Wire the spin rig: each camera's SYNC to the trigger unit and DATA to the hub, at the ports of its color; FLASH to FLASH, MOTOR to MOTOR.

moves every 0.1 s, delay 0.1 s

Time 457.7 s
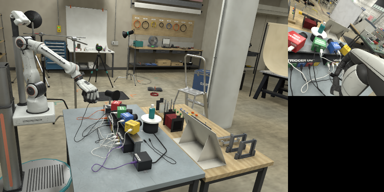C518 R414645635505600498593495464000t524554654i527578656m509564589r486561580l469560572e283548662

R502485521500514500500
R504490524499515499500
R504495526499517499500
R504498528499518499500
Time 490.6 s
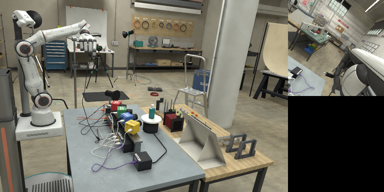C518 R422564603513594469533466412000t521558656i527574657m510564590r485561580l469559572e316548597

R498540466500512501500t507522487i504480487r500499500l501500501
R497539462500512500500t506519489i503483489m500499501r500499501
R497538462500512500500t506516490i503485491m500499503r500499502l501499502
R497539461499512500500t505514492i502488493m499499504r500499503l501499503
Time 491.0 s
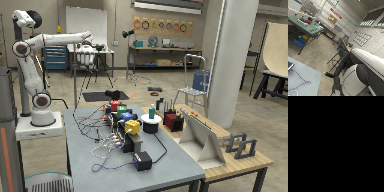C518 R420582587506595468516467407000t520558656i526574657m510563591r486560581l469559573e312549599

R498538462499512500500t505511494i502491495m499499504r500499503l501499503
R498539462499512500500t505508496i501493497m500499504r500499503l501499503
R498539462499512500500t505506496i501495497m500500505r500499504l501499504
R498538462499511500500m500500505r500499504
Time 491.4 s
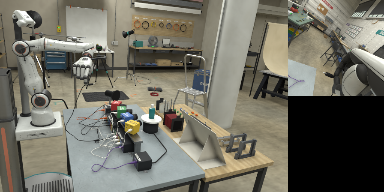C518 R418600570500595467499467405000t520558656i526574658m509562596r486559585l469557577e312548604

R498534466499510500500r500499503l501499503
R498527473499508500500m500500503r500499502
R499518483499506500500
R500507492
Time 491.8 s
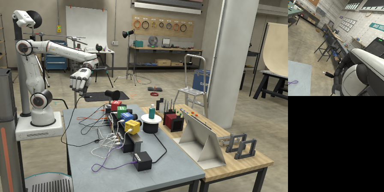C518 R416612559495595468487467406000t520557656i527574657m509562600r486558589l470556580e317547607

Rr500500501l500500501
hold
hold
Rr500500499l501500499
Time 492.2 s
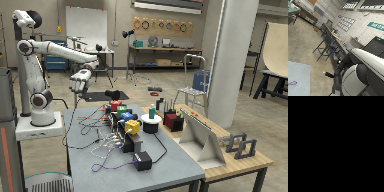C518 R416612558495594467486467407000t520557656i527574657m509562600r486558590l469556581e317547607

Rm500500499
R501500500
hold
R501500500
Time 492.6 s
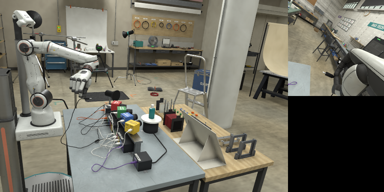C518 R417612558495594467487467407000t520557656i527574657m509562599r486558589l470556580e318547607

hold
hold
hold
hold
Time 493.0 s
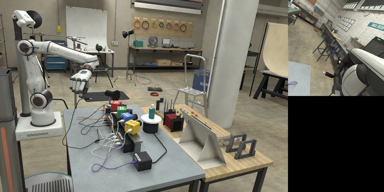C518 R417612558495594467487467407000t520557656i527574657m509562599r486558589l470556580e318547607

hold
hold
hold
hold
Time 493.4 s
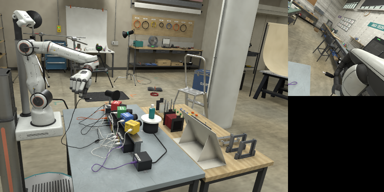C518 R417612558495594467487467407000t520557656i527574657m509562599r486558589l470556580e318547607

hold
hold
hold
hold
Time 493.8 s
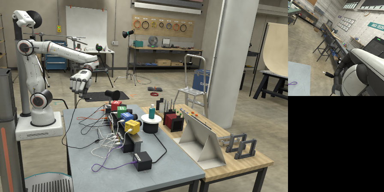C518 R417612558495594467487467407000t520557656i527574657m509562599r486558589l470556580e318547607

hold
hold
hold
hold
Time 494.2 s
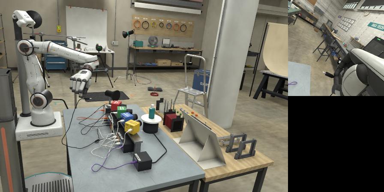C518 R417612558495594467487467407000t520557656i527574657m509562599r486558589l470556580e318547607

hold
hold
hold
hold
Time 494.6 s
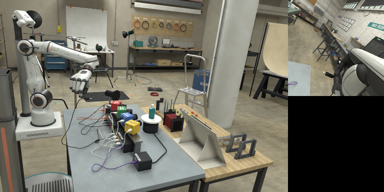C518 R417612558495594467487467407000t520557656i527574657m509562599r486558589l470556580e318547607

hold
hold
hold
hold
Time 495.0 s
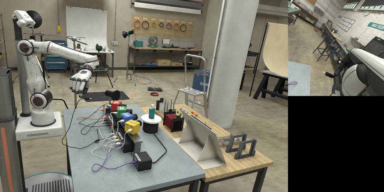C518 R417612558495594467487467407000t520557656i527574657m509562599r486558589l470556580e318547607

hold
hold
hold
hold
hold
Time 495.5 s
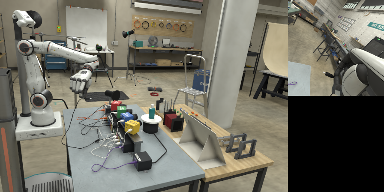C518 R417612558495594467487467407000t520557656i527574657m509562599r486558589l470556580e318547607

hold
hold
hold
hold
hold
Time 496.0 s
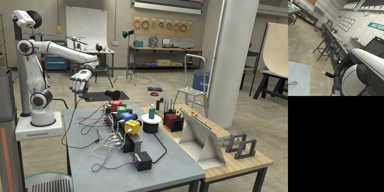C518 R417612558495594467487467407000t520557656i527574657m509562599r486558589l470556580e318547607

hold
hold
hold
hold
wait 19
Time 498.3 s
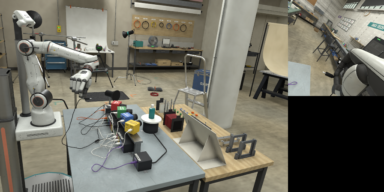C518 R417612558495594467487467407000t520557656i527574657m509562599r486558589l470556580e318547607

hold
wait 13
R498490503
R497479507
R496471510
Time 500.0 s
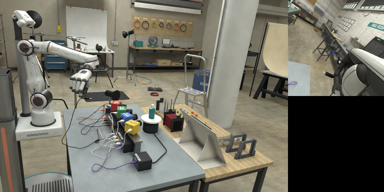C518 R416609559495594467487466407000t520557656i527574657m509562599r486558589l470556580e316547607

R496468510500500500500
R495466511
R495466511
R496467511m500500501
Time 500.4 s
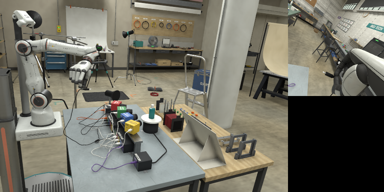C518 R415595564496594467487467407000t520557656i527574657m509562599r486558589l470556580e314548605

R496466511r500500501l500500501
R496466511
R495467511
R496472509
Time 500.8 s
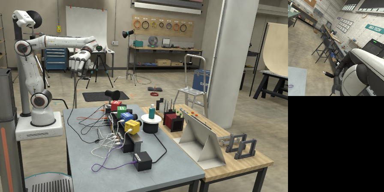C518 R413580569496594467487467407000t520557656i527574657m509561600r486558589l469556581e315548604

R497478507
R499487504
hold
hold
